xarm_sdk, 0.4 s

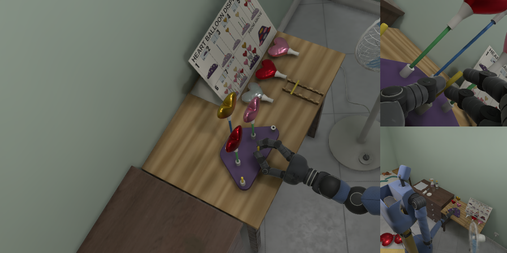R 731 -258 88, 100 2 -1, 2 -74 67, 10, tips 0 -8 175, 15 38 178, -15 12 178. Base. Camera 434 237 1526, 35 -29 -89, -83 -54 -16
arm.set_servo_cartesian([730.8, -258.3, 88.3, 91.1, -48.0, 90.2])
arm.set_gripper_position(59)
arm.move_thumb(0.0, -8.1, 174.6)
arm.move_index(15.2, 38.2, 178.2)
arm.move_middle(-15.2, 11.5, 177.8)
base.move(0.0, 0.0, 0.0)

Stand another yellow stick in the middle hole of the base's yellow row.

arm.set_servo_cartesian([730.8, -258.9, 78.2, 91.0, -47.4, 90.3])
arm.set_gripper_position(0)
arm.move_thumb(0.0, -0.5, 170.9)
arm.move_index(15.2, 38.0, 178.3)
arm.move_middle(-15.2, 0.5, 173.2)
base.move(-0.1, 0.0, 0.0)
